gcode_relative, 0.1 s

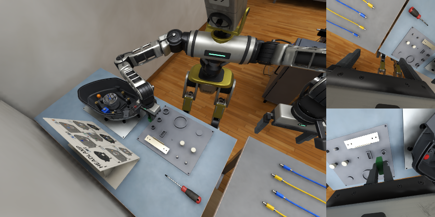R 402 -253 154, 0 0 -100, -29 -96 0, 15. L 459 240 366, 0 0 -100, 0 -100 0, 110. Base. Camera 763 -15 836, -52 -23 -82, -32 94 -7

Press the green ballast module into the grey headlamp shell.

T1 G91 G1 X-4.3 Y-20.8 Z15.3 A0.1 B0.1 C-0.2 S0.0
